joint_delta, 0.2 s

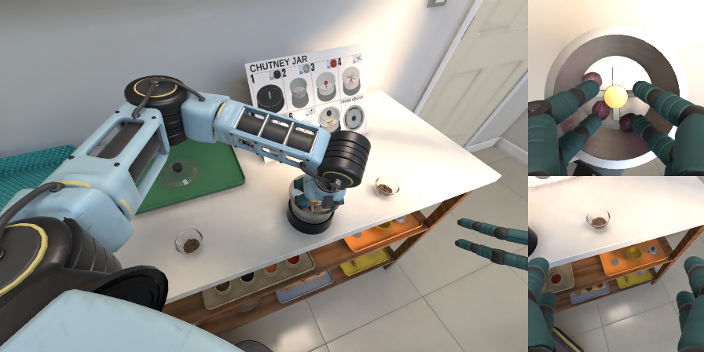R joints 18 59 -10 130 -115 66 -82, 501 -201 185, 63 44 -64, 57 -82 0, 112, tips 19 -67 130, 19 68 130, -19 68 130, -19 -69 130. L joints 89 35 -96 114 -114 92 22, 471 119 93, 32 19 -93, 53 -85 1, 29, tips 19 22 131, 19 -23 131, -19 -22 131, -19 22 131. Torso joints 685. Base. Head 32 48. Camera 120 41 544, 56 36 -74, 54 -84 0

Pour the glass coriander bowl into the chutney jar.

Rt500501501i500498501m500498501r500502501 L500500500500500500500499t500500500i500500500m500500500r500499500 B500500500 E499500
